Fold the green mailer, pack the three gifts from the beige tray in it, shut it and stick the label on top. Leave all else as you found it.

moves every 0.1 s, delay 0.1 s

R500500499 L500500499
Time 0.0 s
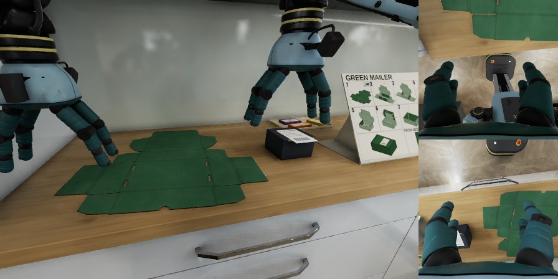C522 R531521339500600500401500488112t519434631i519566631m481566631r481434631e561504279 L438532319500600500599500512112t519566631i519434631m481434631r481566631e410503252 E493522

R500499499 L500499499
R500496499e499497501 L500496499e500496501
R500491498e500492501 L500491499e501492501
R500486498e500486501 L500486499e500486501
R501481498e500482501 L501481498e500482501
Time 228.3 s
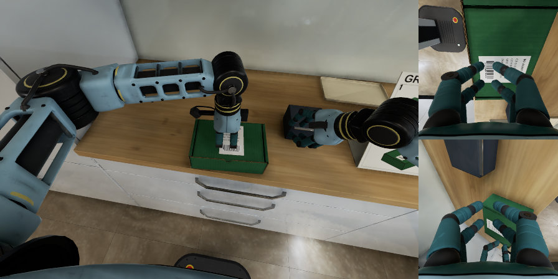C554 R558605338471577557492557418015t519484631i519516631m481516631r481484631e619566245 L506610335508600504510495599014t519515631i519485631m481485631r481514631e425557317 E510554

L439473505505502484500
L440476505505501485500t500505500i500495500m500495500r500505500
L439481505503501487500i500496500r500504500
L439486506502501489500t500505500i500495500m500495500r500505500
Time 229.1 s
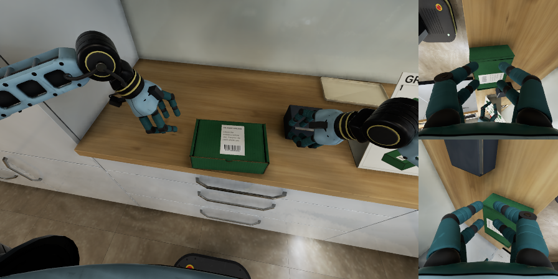C554 R559604339471577557492557418015t519484631i519516631m481516631r481484631e620566245 L466596340540591512509483598034t519525631i519475631m481475631r481525631e382556289 E510554

L471499503
L488499501
hold
L500500499
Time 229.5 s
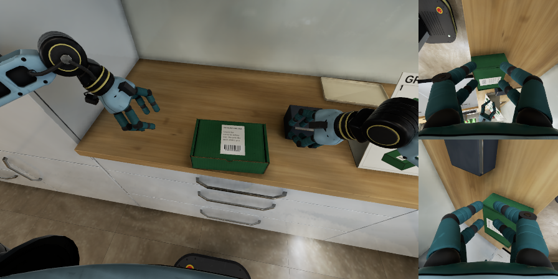C554 R559604339471577557492557418015t519484631i519516631m481516631r481484631e620566246 L453596342544589512510482598038t519527631i519473631m481473631r481527631e377554280 E510554

hold
hold
hold
hold
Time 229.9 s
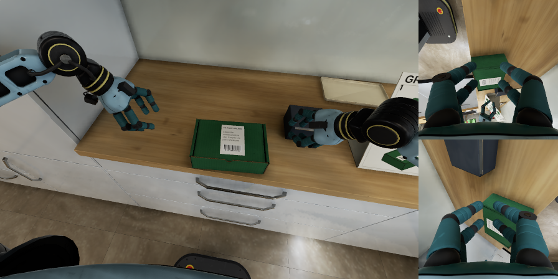C554 R559605339471577557492557418015t519484631i519516631m481516631r481484631e620566245 L453596342544589512510482598038t519527631i519473631m481473631r481527631e376554280 E510554

hold
hold
hold
hold
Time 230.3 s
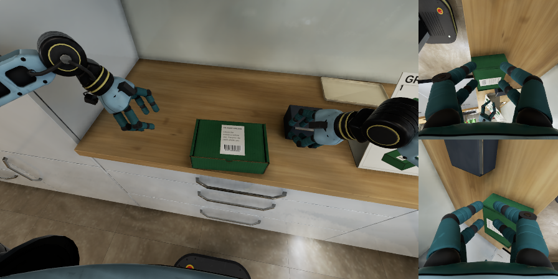C554 R559605339471577557492557418015t519484631i519516631m481516631r481484631e620566245 L453596342543589512510483598038t519527631i519473631m481473631r481527631e376554280 E510554

done
